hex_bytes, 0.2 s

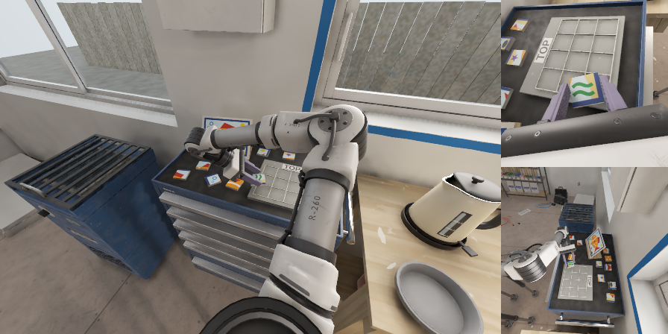R 22 439 449, 76 65 3, 3 0 -100, 49. Base. Camera 1468, 0 66 75, 100 0 0

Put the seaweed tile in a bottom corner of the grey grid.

8398498516947FC92BA59800800800
